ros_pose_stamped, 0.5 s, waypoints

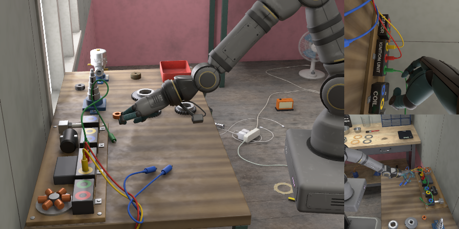R 580 90 107, 67 -29 -68, 59 76 26, 15, tips 14 20 90, 14 59 92, 5 36 62. Camera 371 1163 645, 9 -90 -43, -100 -9 0
pose: {position: {x: 0.5795, y: 0.0903, z: 0.1071}, orientation: {x: 0.345, y: 0.850, z: -0.009, w: 0.397}}
gripper: {position: 0.0154}
thumb: {thumb_x: 0.0137, thumb_y: 0.0195, thumb_z: 0.0902}
index: {index_x: 0.0141, index_y: 0.0590, index_z: 0.0916}
middle: {middle_x: 0.0054, middle_y: 0.0361, middle_z: 0.0623}

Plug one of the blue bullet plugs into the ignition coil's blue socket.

pose: {position: {x: 0.5335, y: 0.1118, z: 0.1068}, orientation: {x: 0.606, y: 0.738, z: -0.074, w: 0.287}}
gripper: {position: 0.0156}
thumb: {thumb_x: 0.0136, thumb_y: 0.0194, thumb_z: 0.0902}
index: {index_x: 0.0139, index_y: 0.0589, index_z: 0.0916}
middle: {middle_x: 0.0055, middle_y: 0.0367, middle_z: 0.0618}
